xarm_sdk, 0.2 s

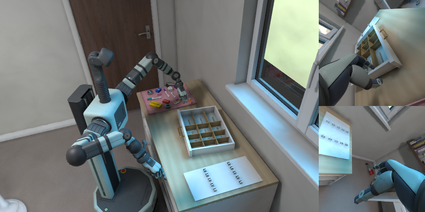R 440 -331 992, 1 0 -100, 97 -25 1, 61, tips 13 -11 103, 12 90 104, 5 37 62, -8 34 55. L 421 467 861, 6 -1 -100, -63 77 -4, 20, tips 13 -16 104, 13 -61 105, 5 -37 62, -8 -34 55. Base. Camera 742 -1071 2025, -25 76 -60, 96 25 -9
right.set_servo_cartesian([440.3, -331.2, 992.2, 179.6, -0.2, 75.6])
right.set_gripper_position(644)
right.move_thumb(12.6, -10.6, 103.2)
right.move_index(12.5, 89.5, 103.6)
right.move_middle(5.3, 36.7, 62.0)
right.move_ring(-8.3, 33.6, 55.4)
left.set_servo_cartesian([420.6, 466.5, 861.0, -177.6, 2.3, -140.6])
left.set_gripper_position(211)
left.move_thumb(12.9, -16.0, 104.1)
left.move_index(13.2, -60.8, 105.0)
left.move_middle(5.1, -36.5, 61.9)
left.move_ring(-8.3, -33.8, 55.0)
base.move(0.0, 0.0, 0.0)

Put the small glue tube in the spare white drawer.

right.set_gripper_position(643)
right.move_thumb(12.7, -10.2, 103.3)
right.move_middle(5.3, 36.7, 61.9)
right.move_ring(-8.3, 34.1, 55.0)
left.set_servo_cartesian([391.4, 508.2, 861.2, -178.6, 1.7, -135.1])
left.set_gripper_position(214)
left.move_thumb(12.9, -14.0, 104.1)
left.move_index(13.2, -64.8, 105.0)
left.move_middle(5.1, -36.5, 62.9)
left.move_ring(-9.2, -33.8, 55.4)
base.move(-0.1, 0.0, 0.0)
